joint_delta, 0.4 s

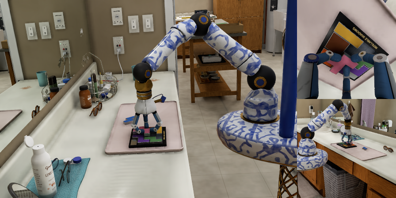R joints -5 43 48 95 -39 60 -56, 453 294 34, 2 -4 -100, -53 84 -4, 27, tips 0 -22 132, 17 10 132, -19 11 133. Torso joints 488. Base. Camera -143 1350 591, 45 -83 -33, -89 -46 -7

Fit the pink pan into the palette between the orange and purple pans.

R496507494503494491505486t500503498i493499496m510496494
